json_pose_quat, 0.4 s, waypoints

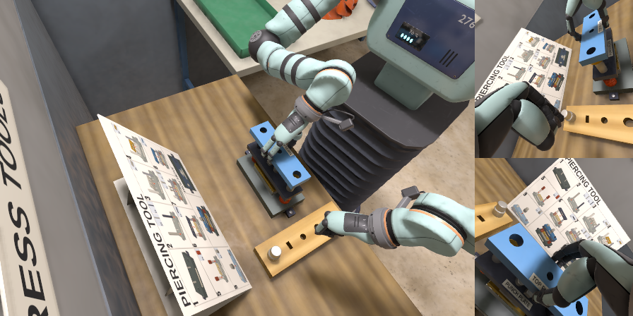R 415 -75 164, -1 -4 -100, 99 -17 0, 48, tips 13 10 105, 20 71 105, 5 70 106. L 493 133 186, 0 0 -100, -55 83 0, 0, tips 18 -37 68, 15 -41 105, 5 -37 63. Base. Camera 784 114 741, -40 -35 -85, -75 66 9
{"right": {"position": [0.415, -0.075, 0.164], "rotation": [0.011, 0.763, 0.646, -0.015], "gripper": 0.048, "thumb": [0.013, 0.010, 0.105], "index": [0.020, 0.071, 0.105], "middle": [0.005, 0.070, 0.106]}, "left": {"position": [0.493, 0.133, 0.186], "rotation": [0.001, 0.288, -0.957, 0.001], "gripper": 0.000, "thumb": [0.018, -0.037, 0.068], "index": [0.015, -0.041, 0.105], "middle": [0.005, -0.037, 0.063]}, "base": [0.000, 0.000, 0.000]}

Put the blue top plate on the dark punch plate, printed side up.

{"right": {"position": [0.415, -0.075, 0.158], "rotation": [0.012, 0.763, 0.646, -0.015], "gripper": 0.034, "thumb": [0.016, 0.049, 0.092], "index": [0.018, 0.051, 0.102], "middle": [0.004, 0.050, 0.100]}, "left": {"position": [0.492, 0.134, 0.186], "rotation": [0.000, 0.289, -0.957, -0.002], "gripper": 0.001, "thumb": [0.018, -0.037, 0.067], "index": [0.014, -0.041, 0.105]}}
